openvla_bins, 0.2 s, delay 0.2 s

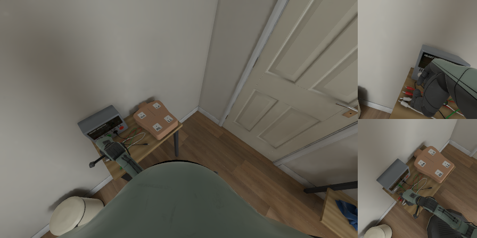R -467 208 745, -37 62 70, -60 -73 33, 4, tips 22 39 128, 24 73 130, 8 52 89, -14 48 80. Base. Camera 822, 0 -60 -80

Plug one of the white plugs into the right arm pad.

128 137 140 128 128 128 9 128 128 128 128 128 128 128 128 128 128 128 128 128 128 128
